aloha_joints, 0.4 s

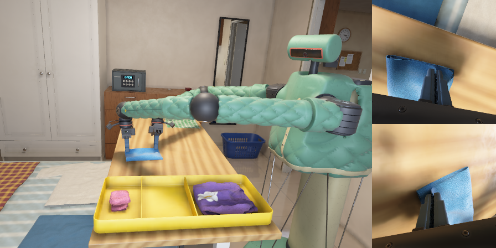R joints 79 54 -87 104 -81 60 -141, 783 -196 27, 6 50 -86, -11 86 49, 3. L joints 93 -2 -108 52 102 -85 -122, 933 -159 28, -7 12 -99, 8 -99 -13, 2. Torso joints 623. Base. Camera 862 1107 546, -17 -95 -28, -98 16 7
[1.620, -0.040, -1.893, 0.912, 1.788, -1.476, -2.134, 0.02, 1.370, 0.936, -1.525, 1.814, -1.410, 1.047, -2.454, 0.03, 0.623, 0.000, 0.000, 0.000]

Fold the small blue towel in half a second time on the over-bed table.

[1.649, -0.117, -1.972, 0.847, 1.745, -1.622, -2.140, 0.04, 1.372, 0.934, -1.528, 1.814, -1.412, 1.047, -2.453, 0.04, 0.623, 0.000, 0.000, 0.000]
